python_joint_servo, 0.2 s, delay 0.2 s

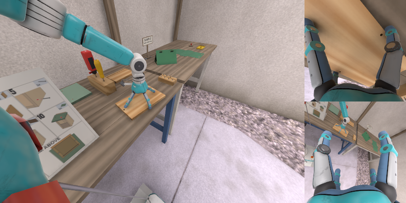R joints 37 66 17 104 -59 92 -111, 398 -327 1435, 27 85 -46, 94 -34 -6, 126, tips 0 -73 123, 72 0 123, 0 72 123, -72 0 123. L joints 51 49 -83 71 77 -56 -68, 462 349 860, 0 0 -100, 24 97 0, 126, tips 0 82 118, 97 0 107, 0 -78 119, -99 0 106. Torso joints 644. Base. Head 35 42. Camera 144 48 1245, 61 43 -67, 57 -82 0
right.servo_j([0.641, 1.144, 0.304, 1.815, -1.023, 1.599, -1.930])
right.gripper.move(0.126)
right.move_thumb(0.000, -0.073, 0.123)
right.move_index(0.072, 0.000, 0.123)
right.move_middle(0.000, 0.072, 0.123)
right.move_ring(-0.072, 0.000, 0.123)
left.servo_j([0.883, 0.848, -1.443, 1.238, 1.340, -0.971, -1.189])
left.gripper.move(0.126)
left.move_thumb(0.000, 0.082, 0.118)
left.move_index(0.097, 0.000, 0.107)
left.move_middle(0.000, -0.078, 0.119)
left.move_ring(-0.099, 0.000, 0.106)
torso.move(0.644)
base.move(0.000, 0.000, 0.000)
head.move(0.612, 0.737)

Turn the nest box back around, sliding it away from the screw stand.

right.servo_j([0.642, 1.145, 0.303, 1.815, -1.023, 1.599, -1.930])
left.servo_j([0.880, 0.879, -1.472, 1.303, 1.317, -0.947, -1.455])
left.move_thumb(0.000, 0.071, 0.122)
left.move_index(0.098, 0.000, 0.107)
left.move_middle(0.000, -0.062, 0.124)
head.move(0.610, 0.737)
